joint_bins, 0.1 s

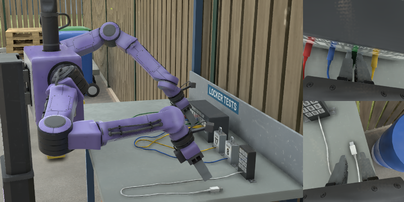R joints 121 119 57 119 45 73 -3, 417 -542 946, 51 -11 -85, -21 -98 0, 29. L joints 117 -8 38 76 88 40 66, 630 -34 937, 54 -7 -84, -12 -99 0, 11. Torso joints 777. Base. Camera -169 -1589 1506, 35 90 -27, 93 -36 0

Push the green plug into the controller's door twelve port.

131 123 120 122 133 121 127 80 130 128 128 131 127 127 131 1 128 128 128 128
